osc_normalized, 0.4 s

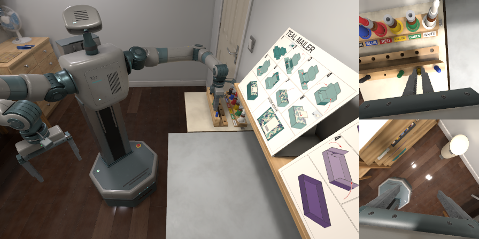R 436 -372 235, 0 0 -100, 0 -100 0, 128. L 499 505 87, 0 0 -100, 75 -66 0, 14. Base. Camera 1061 -334 856, -55 51 -66, 68 73 0

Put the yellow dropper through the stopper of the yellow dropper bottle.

[0.000, 0.000, 0.000, 0.000, 0.000, 0.000, -1.00, -0.002, 0.003, 0.122, 0.000, 0.000, 0.000, 0.81, 0.000, 0.000, 0.000]
